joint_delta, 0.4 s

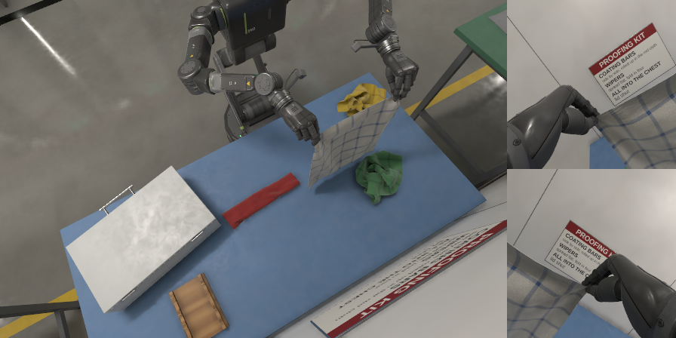R joints 102 32 -78 72 46 -45 49, 737 -154 1225, 62 14 -78, 77 8 63, 0, tips 15 44 124, 26 47 125, 6 49 126, -10 43 56, -22 42 51. L joints 122 31 -115 73 55 -30 68, 735 159 1225, 61 -13 -78, -78 8 -62, 0, tips 15 -43 124, 24 -47 125, 6 -47 125, -10 -43 56, -22 -42 51. Torso joints 288. Base. Camera 1040 -474 2019, -36 13 -92, 47 88 -6

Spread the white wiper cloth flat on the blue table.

R478475500447479544491500t504528486i493487494m499485491r500500500l501500501 L458480513447466530509500t504473487i495514493m498513492r500500500l500500500 B500500500
